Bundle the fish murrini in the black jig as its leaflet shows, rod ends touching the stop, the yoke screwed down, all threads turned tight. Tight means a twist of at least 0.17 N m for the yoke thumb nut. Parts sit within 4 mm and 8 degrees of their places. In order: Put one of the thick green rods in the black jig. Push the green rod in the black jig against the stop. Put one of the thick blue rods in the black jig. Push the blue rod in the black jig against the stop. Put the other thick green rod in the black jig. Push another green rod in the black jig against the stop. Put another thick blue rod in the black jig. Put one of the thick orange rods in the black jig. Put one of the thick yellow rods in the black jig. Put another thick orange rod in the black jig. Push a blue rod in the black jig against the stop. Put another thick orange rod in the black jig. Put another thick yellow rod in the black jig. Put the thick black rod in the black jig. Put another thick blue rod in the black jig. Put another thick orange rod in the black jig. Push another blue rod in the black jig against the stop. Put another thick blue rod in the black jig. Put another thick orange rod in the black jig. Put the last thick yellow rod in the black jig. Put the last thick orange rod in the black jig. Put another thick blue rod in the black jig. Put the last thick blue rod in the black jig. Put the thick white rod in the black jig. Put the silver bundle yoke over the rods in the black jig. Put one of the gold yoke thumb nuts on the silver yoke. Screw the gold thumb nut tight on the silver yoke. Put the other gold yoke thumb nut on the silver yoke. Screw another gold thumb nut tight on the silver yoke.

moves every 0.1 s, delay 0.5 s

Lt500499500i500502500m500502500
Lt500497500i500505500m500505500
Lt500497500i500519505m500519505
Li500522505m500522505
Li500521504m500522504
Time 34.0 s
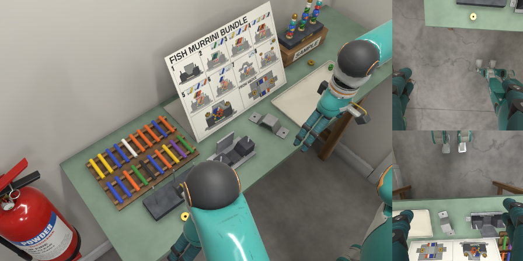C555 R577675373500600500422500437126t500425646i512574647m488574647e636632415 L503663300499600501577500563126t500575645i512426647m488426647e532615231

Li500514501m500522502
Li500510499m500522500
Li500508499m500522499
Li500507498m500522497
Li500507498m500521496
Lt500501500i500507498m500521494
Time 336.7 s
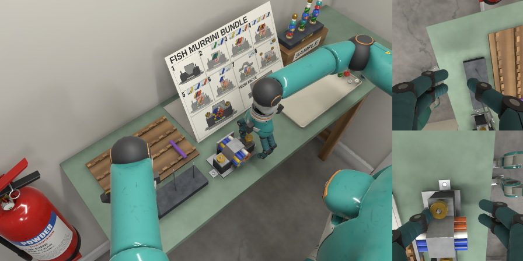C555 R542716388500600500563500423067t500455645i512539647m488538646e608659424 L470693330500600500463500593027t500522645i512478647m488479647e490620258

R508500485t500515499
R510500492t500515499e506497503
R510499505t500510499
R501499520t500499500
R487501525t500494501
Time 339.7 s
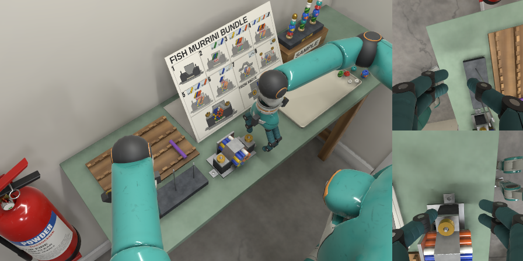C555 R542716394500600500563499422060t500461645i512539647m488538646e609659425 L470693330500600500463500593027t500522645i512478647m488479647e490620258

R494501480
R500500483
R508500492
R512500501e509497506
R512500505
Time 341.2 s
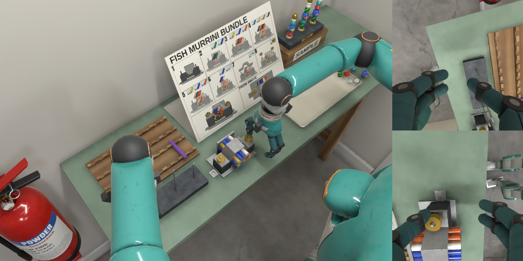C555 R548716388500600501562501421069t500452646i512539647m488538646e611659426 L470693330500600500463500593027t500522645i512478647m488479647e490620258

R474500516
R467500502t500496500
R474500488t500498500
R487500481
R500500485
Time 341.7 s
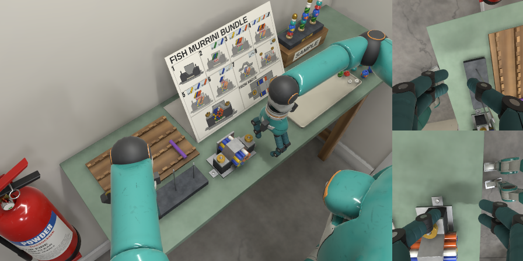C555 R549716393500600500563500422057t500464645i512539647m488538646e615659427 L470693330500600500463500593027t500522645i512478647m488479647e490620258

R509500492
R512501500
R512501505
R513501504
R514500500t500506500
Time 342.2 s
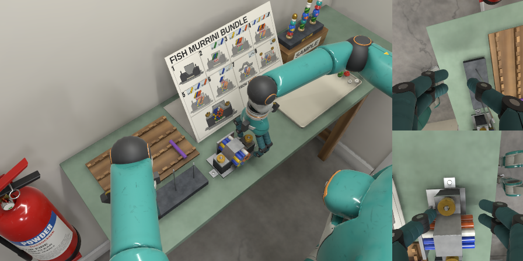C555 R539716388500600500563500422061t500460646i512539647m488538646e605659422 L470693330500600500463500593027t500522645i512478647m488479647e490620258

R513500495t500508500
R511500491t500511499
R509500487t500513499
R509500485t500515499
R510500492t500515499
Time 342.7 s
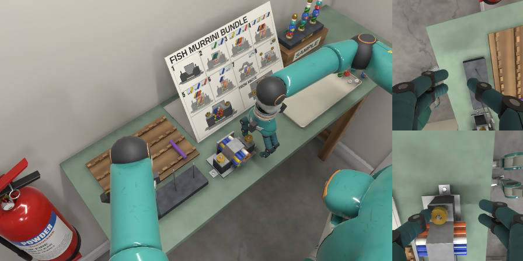C555 R544716389499600501563501422069t500453646i512539647m488538646e610660425 L470693330500600500463500593027t500522645i512478647m488479647e490620258

R510499505t500510499e512495506
R501500520t500498500
R487500526t500494501
R474500516t500493501
R467500501
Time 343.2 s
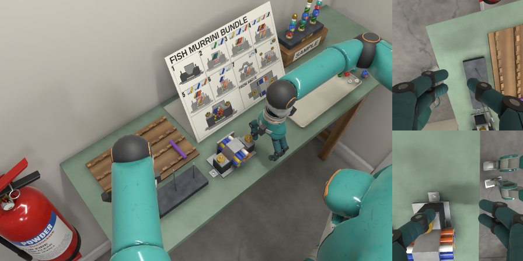C555 R550716386500600501562501422057t500464645i512539647m488538646e613660426 L470693330500600500463500593027t500522645i512478647m488479647e490620258

R474500488
R487500480
R500500485
R509500492
R512501500
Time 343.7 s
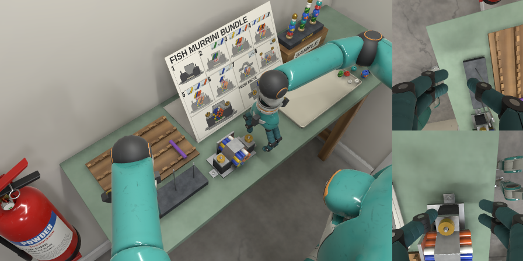C555 R544716394500600500563500422060t500461645i512539647m488538646e612659426 L470693330500600500463500593027t500522645i512478647m488479647e490620258

R511501505
R513500504
R514500501t500506500
R513500495t500508500
R511500491t500511499
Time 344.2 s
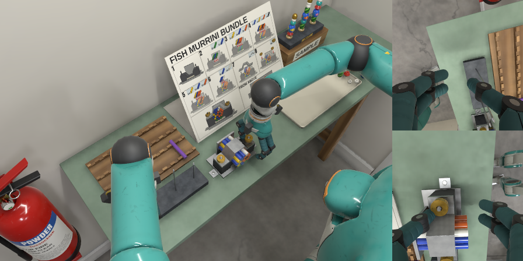C555 R541716387499600500563501422065t500457646i512539647m488538646e606659423 L470693330500600500463500593027t500522645i512478647m488479647e490620258

R509500487t500513499
R509500485t500515499
R511500492t500516499
R511499504t500511499
R501500519t500501500
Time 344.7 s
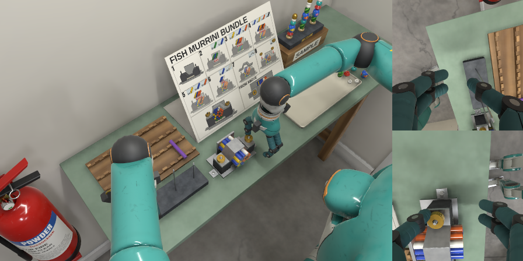C555 R547716389499600501562501422070t500451646i512539647m488538646e611659426 L470693330500600500463500593027t500522645i512478647m488479647e490620258

R486501525t500495501
R474500517t500493501
R469499503
R479500498
R493500499
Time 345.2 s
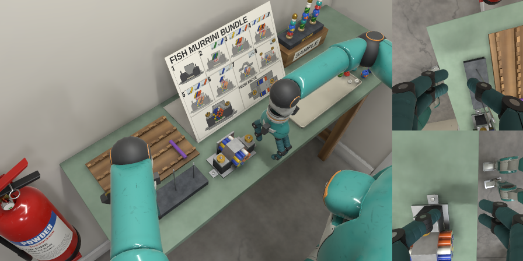C555 R551716389500600500563501422055t500467645i512539647m488538646e615659427 L470693330500600500463500593027t500522645i512478647m488479647e490620258

hold
hold
R496501490
R493501480
R500500483
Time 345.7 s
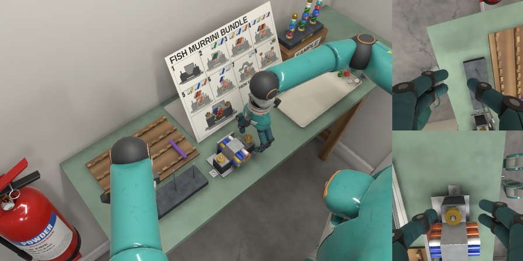C555 R540716393500600500563500422061t500460646i512539647m488538646e608659424 L470693330500600500463500593027t500522645i512478647m488479647e490620258

R509500492
R512500501
R511500505
R513501504t500504500e510496506
R514501500t500506500
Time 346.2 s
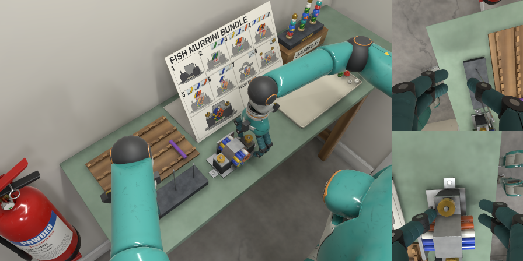C555 R539716388500600500563500422061t500460646i512539647m488538646e605660422 L470693330500600500463500593027t500522645i512478647m488479647e490620258

R513500495t500508500
R511500491t500511499
R509500487t500513499
R509500485t500515499
R511500492t500517499
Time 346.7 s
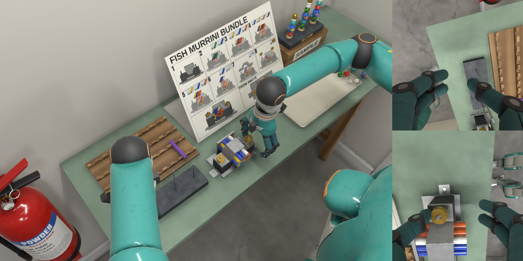C555 R544716389499600501563501422069t500453646i512539647m488538646e610659425 L470693330500600500463500593027t500522645i512478647m488479647e490620258

R510500505t500512499
R501500519t500501500
R487500525t500494501
R474500516t500493501
R468500501t500495500
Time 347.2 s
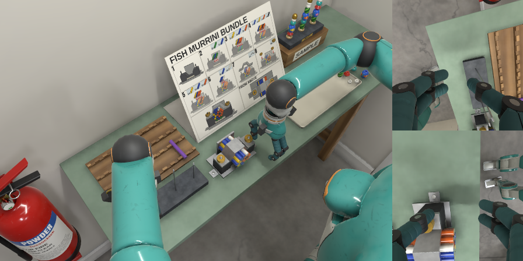C555 R550716386499600500562501422058t500463645i512539647m488538646e613659426 L470693330500600500463500593027t500522645i512478647m488479647e490620258

R475500488
R487501481
R500500485
R509500492
R511500500
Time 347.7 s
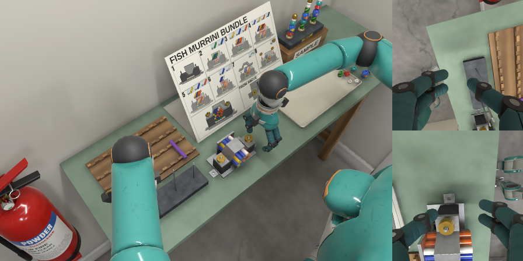C555 R542716393500600500563500422060t500461645i512539647m488538646e609659425 L470693330500600500463500593027t500522645i512478647m488479647e490620258

R511500504
R513501504t500504500
R514501501t500506500
R513500495t500508500
R512500491t500511500
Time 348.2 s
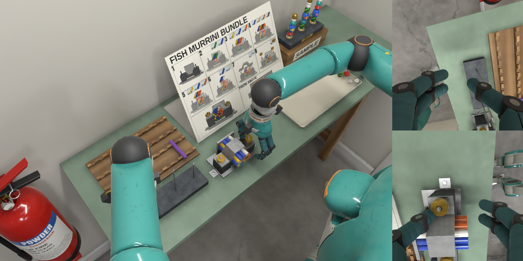C555 R541716388499600500563501422065t500457645i512539647m488538646e606659423 L470693330500600500463500593027t500522645i512478647m488479647e490620258

R510501487t500513500
R509500485t500515500
R511500492t500517500
R510499505t500512499
R501500519t500500499
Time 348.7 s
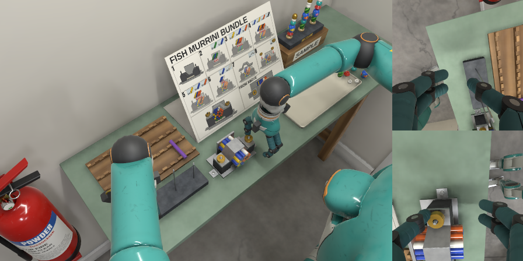C555 R547716389499600501562501422070t500451645i512539647m488538646e611659426 L470693330500600500463500593027t500522645i512478647m488479647e490620258

R487500525t500494500
R474500516t500492500
R467500502
R474500488
R487500481
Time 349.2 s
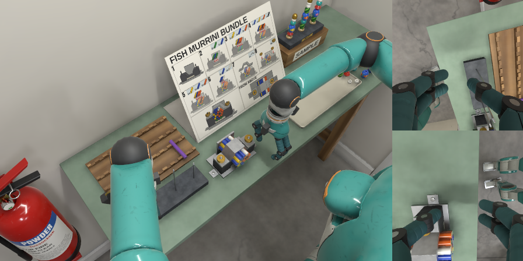C555 R551716389500600500563501422054t500468645i512539647m488538646e615660427 L470693330500600500463500593027t500522645i512478647m488479647e490620258

R500500485
R509500492
R511500500e508497505
R511500504
R513501504t500504500
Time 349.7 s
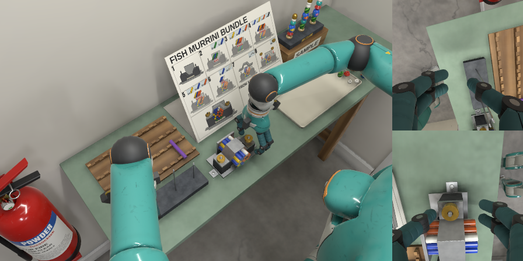C555 R538716389500600500563500422061t500460645i512539647m488538646e605660422 L470693330500600500463500593027t500522645i512478647m488479647e490620258

R514501501
R513501495t500508500
R512501491t500511500
R510500487t500514500
R509500485t500516500
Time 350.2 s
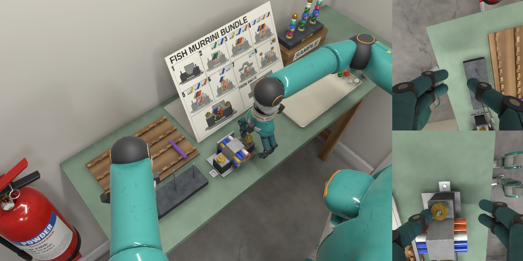C555 R542716388499600500563501422067t500454645i512539647m488538646e608659424 L470693330500600500463500593027t500522645i512478647m488479647e490620258

R511500492t500517500
R511499504t500513499
R501500519t500500499
R486501525t500494500
R474501516t500492501
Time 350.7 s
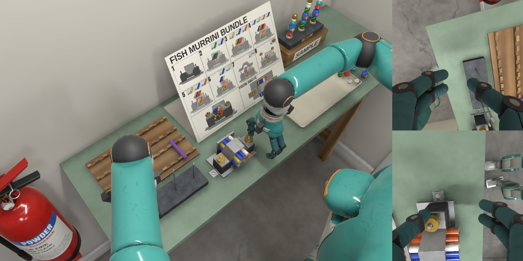C555 R549716387500600501561501421064t500457646i512539647m488538646e612660426 L470693331500600500463500593027t500522645i512478647m488479647e490620258

R469500503
R478499498
Rt500499500
R500500501
hold
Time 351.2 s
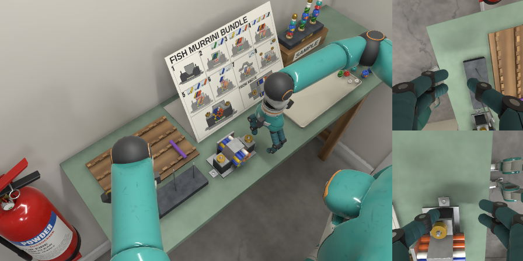C555 R546716394500600500563500422059t500462645i512539647m488538646e612659426 L470693330500600500463500593027t500522645i512478647m488479647e490620258

hold
hold
R496500489
R494501480
R500500484
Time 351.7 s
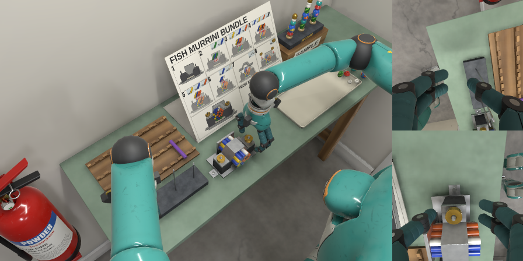C555 R540716394500600500563500422062t500460646i512539647m488538646e608659424 L470693330500600500463500593027t500522645i512478647m488479647e490620258

R508500492
R511500500
R511500505
R513501504
R514501500t500506499
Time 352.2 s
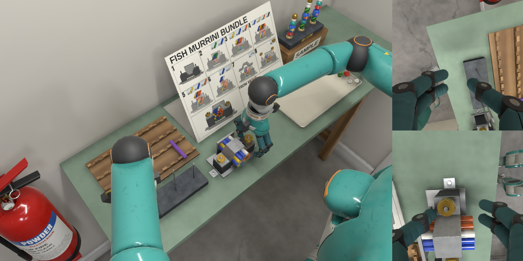C555 R539716388500600500563500422062t500460646i512539647m488538646e605660422 L470693330500600500463500593027t500522645i512478647m488479647e490620258

R513500495t500508499
R511500491t500511499
R509500487t500514499
R509500485t500516499
R511500492t500517499e506497503
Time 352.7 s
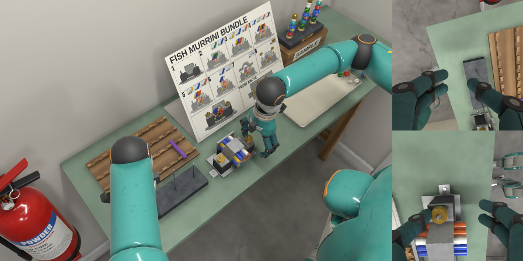C555 R544716389499600501563501422069t500453646i512539647m488538646e610660425 L470693330500600500463500593027t500522645i512478647m488479647e490620258

R510499505
R500499519t500499501
R487501525t500494501
R474501516t500493501
R468500502
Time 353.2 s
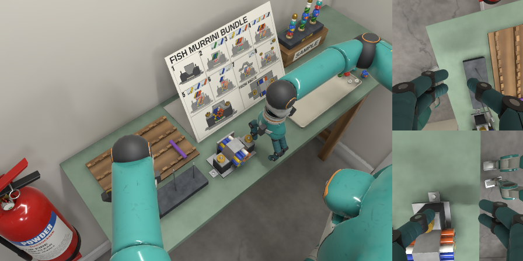C555 R550716386500600500562501422057t500464645i512539647m488538646e613660426 L470693330500600500463500593027t500522645i512478647m488479647e490620258

R474500488
R487500480
R500500484
R509500493
R512500501
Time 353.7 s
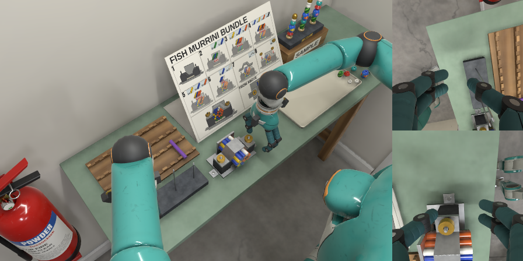C555 R542716393500600500563500422060t500461645i512539647m488538646e609659425 L470693330500600500463500593027t500522645i512478647m488479647e490620258

R511500504
R513501504
R515501502t500506500
R514500496t500508500
R512500491t500511499
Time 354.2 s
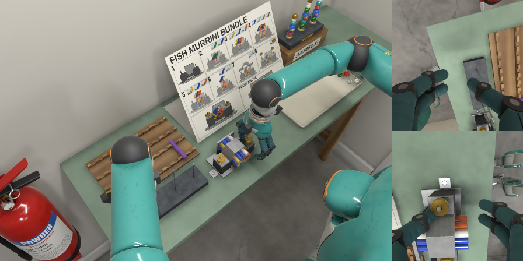C555 R541716387499600500563501422064t500457646i512539647m488538646e607660423 L470693330500600500463500593027t500522645i512478647m488479647e490620258

R511501488t500515499
R511500486t500518499
R513500492t500520499
R513500500t500522499
R501499517t500508499
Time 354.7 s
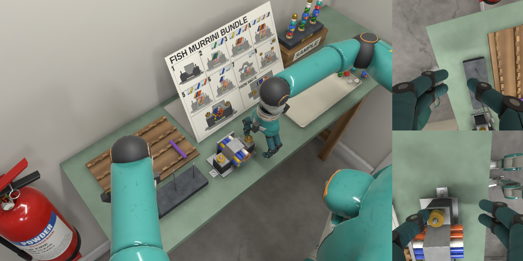C555 R546716389499600501562501422072t500449646i512539647m488538646e611660425 L470693330500600500463500593027t500522645i512478647m488479647e490620258

R486500525t500495501
R474501517t500491501
R468500502
R475499488
R487500480
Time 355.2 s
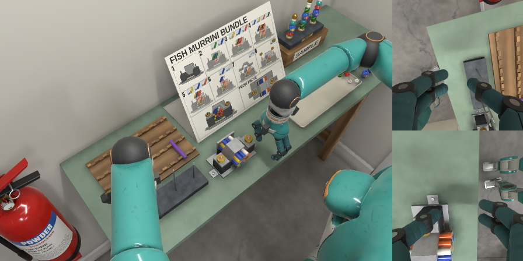C555 R551716389500600500563501422052t500469644i512539647m488538646e615660427 L470693330500600500463500593027t500522645i512478647m488479647e490620258

R500501484
R509500493
R511500501
R511500504e509496506
R513500503
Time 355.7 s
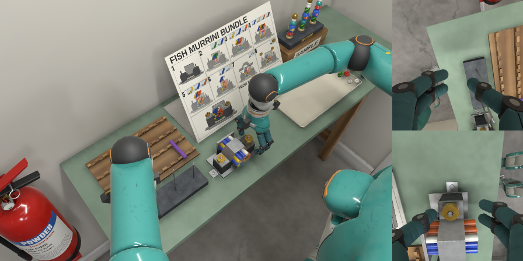C555 R538716389500600500563500422061t500460645i512539647m488538646e605660422 L470693330500600500463500593027t500522645i512478647m488479647e490620258

R514500501t500506500
R514501496t500509500
R512501491t500511500
R510501487t500514499
R512501486t500518499
